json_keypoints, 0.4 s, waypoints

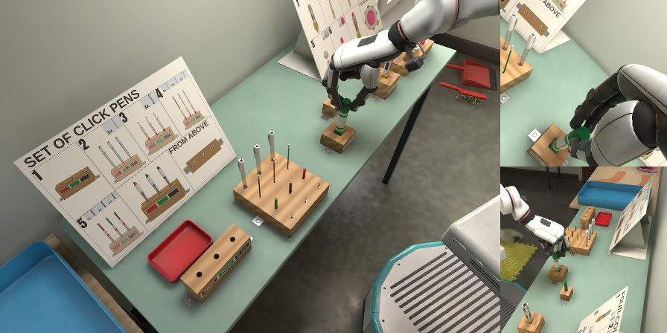R 543 237 147, 0 0 -100, 82 57 0, 14, tips 22 47 176, 34 80 178, 9 85 177, -15 61 80, -31 59 72. Camera 55 743 733, 57 -26 -78, -47 -88 -5
{"arm": {"points": [542.6, 237.4, 266.7, 528.6, 227.0, 146.7, 556.8, 246.7, 146.7], "thumb": [22.0, 47.3, 176.4], "index": [34.0, 80.4, 177.8], "middle": [9.0, 85.4, 177.5], "ring": [-14.6, 60.6, 79.6], "little": [-31.2, 59.3, 72.0]}}

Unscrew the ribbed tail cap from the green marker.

{"arm": {"points": [543.4, 236.6, 267.6, 537.4, 228.6, 147.5, 549.8, 244.9, 147.6], "thumb": [22.6, 55.3, 174.0], "index": [33.1, 76.2, 176.4], "middle": [8.9, 82.4, 176.0], "ring": [-14.8, 60.6, 79.6], "little": [-30.5, 59.2, 72.0]}}
